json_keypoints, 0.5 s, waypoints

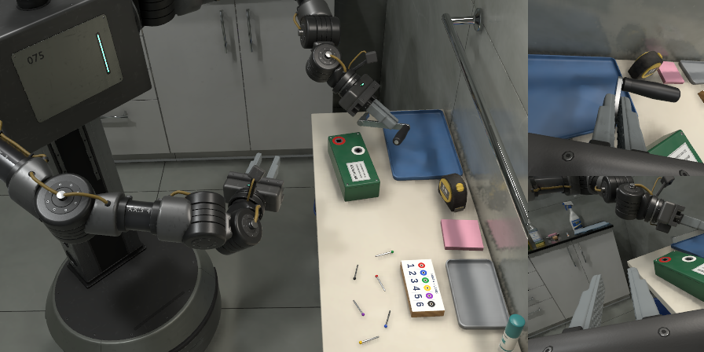R 513 193 147, -51 86 -5, 86 51 -3, 28. L 590 513 104, 84 19 -50, 32 -93 19, 5. Camera 1206 -396 961, -56 47 -68, 69 73 -7
{"right": {"points": [574.5, 90.2, 153.9, 492.5, 180.8, 148.2, 534.1, 205.5, 146.7]}, "left": {"points": [488.3, 490.7, 163.9, 593.6, 501.4, 106.1, 585.6, 524.9, 101.3]}}

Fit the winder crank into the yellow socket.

{"right": {"points": [574.3, 90.1, 154.0, 492.3, 180.8, 148.3, 534.0, 205.4, 146.8]}, "left": {"points": [441.5, 429.7, 178.4, 548.8, 382.4, 151.1, 554.1, 401.4, 146.5]}}
